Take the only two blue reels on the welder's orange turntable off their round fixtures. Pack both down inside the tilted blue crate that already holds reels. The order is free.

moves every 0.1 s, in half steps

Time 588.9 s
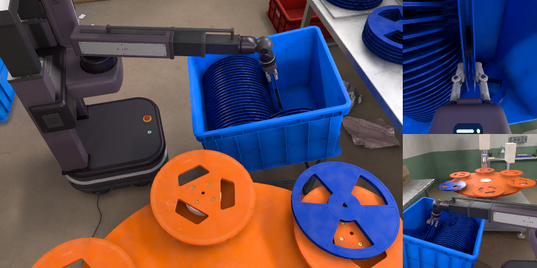C553 R581776541533594502594467506017e540730541

R498506501
R500508500
R500508500
R500508500
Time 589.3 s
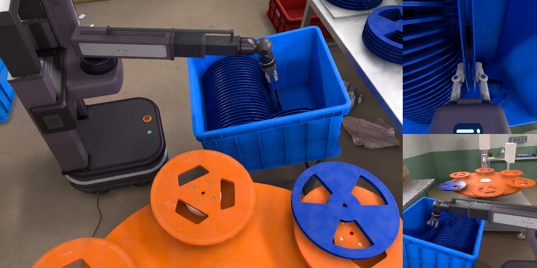C553 R581778541533594502594467506017e540732541

R500508500
R500510500
R500510500
R502498499e500498500
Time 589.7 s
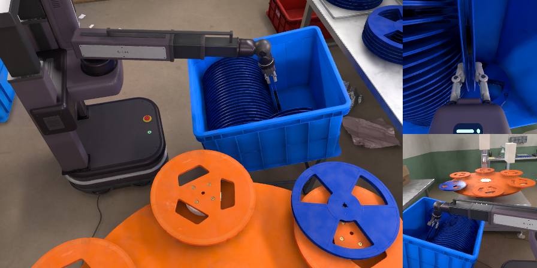C553 R581780541534594502594466506017e540734541

hold
hold
hold
hold
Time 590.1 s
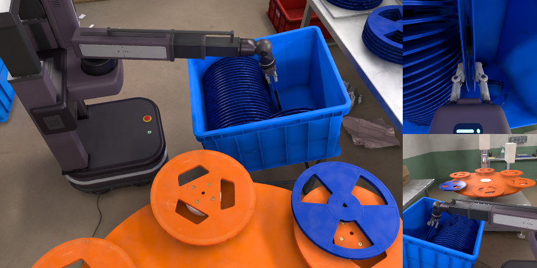C553 R581779541533594502594467506017e540733541

R498500501500500500514
hold
hold
R500500500
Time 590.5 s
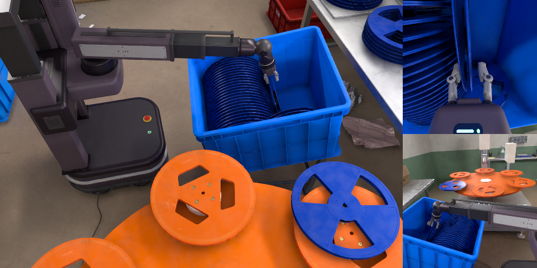C553 R581779541533594502594467506031e540733541

hold
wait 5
R500498500
R500488500e500490500
R500472500e500472500
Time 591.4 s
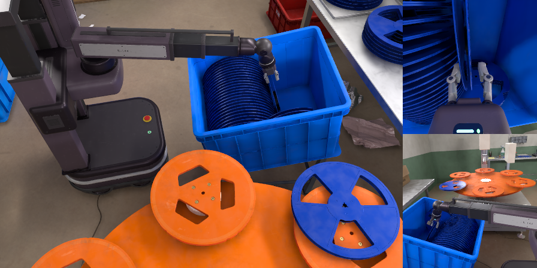C553 R581777541533594502594467506031e540732541

R500456500e498460501
R500448500e496456499
R500448500e497456499
R500454500e500456500
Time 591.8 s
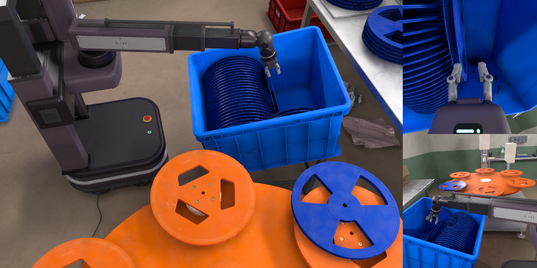C553 R581767541534594502594466506031e540723541

R500468500e502468499
hold
hold
hold
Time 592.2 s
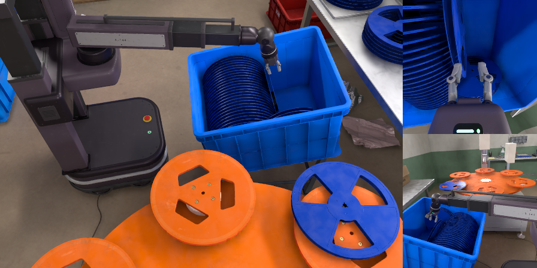C553 R581765541533594502594467506031e540719541

hold
R496498480496506495519
R491494459492512490500
R488488439491518484500
